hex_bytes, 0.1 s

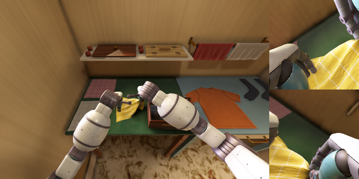R 49 597 472, 0 100 2, -1 -2 100, 0, tips 22 54 150, 30 70 153, 6 67 152. L -112 641 456, -1 100 1, 5 1 -100, 59, tips 21 -18 153, 30 -97 154, 6 -98 155. Base. Head 0 46. Camera 683, 0 72 70, 100 0 0

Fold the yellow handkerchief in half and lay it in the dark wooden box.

800800800800800800FFF80080080080080080080080080080A80682F8018017E87F8800800800800800800800800800800800800800800
